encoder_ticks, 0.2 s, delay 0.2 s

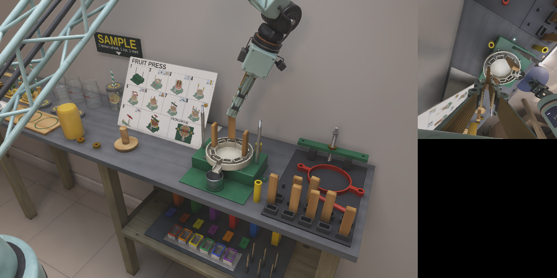R joints 20 45 83 18 67 42, 828 -184 205, -12 35 -93, -95 -32 0, 11. Torso joints 152. Camera -55 -586 737, 72 41 -56, 48 -88 -2
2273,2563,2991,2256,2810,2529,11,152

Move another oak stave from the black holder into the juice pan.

2255,2545,3028,2213,2740,2562,9,152
